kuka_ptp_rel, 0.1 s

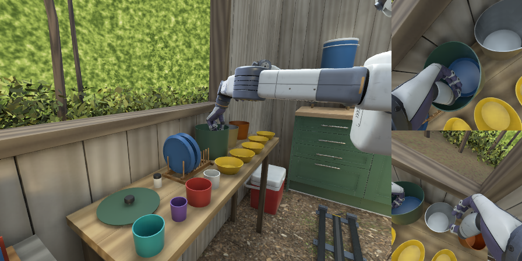R joints 77 52 -51 91 72 -80 37, 638 -280 285, 0 26 -97, 100 0 0, 20, tips 15 29 125, 24 65 126, 6 64 125, -10 40 67, -21 39 60. L joints 92 5 -96 61 79 -74 54, 643 -38 127, -30 3 -95, -95 8 31, 0, tips 16 -46 120, 23 -57 123, 6 -55 122, -10 -41 63, -21 -39 56. Torso joints 655. Base. Camera 226 785 362, 55 -80 -24, -82 -57 0

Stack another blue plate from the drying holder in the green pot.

R: PTP_REL {A1 -0.12, A2 0.03, A3 -0.02, A4 0.04, A5 -0.04, A6 0.12, A7 0.01}
R: GRIP(19.8)
L: PTP_REL {A1 2.17, A2 1.42, A3 -1.05, A4 3.21, A5 -0.71, A6 0.49, A7 0.03}
L: GRIP(11.1)
L: SET_thumb({thumb_x -1.2, thumb_y 9.0, thumb_z 3.6})
L: SET_index({index_x 0.9, index_y -3.2, index_z 1.6})
L: SET_middle({middle_x 0.0, middle_y -4.5, middle_z 2.0})
L: SET_ring({ring_x -0.1, ring_y 0.0, ring_z 1.4})
L: SET_little({little_x -0.4, little_y -0.1, little_z 1.9})
SET_torso({t1 1.0})
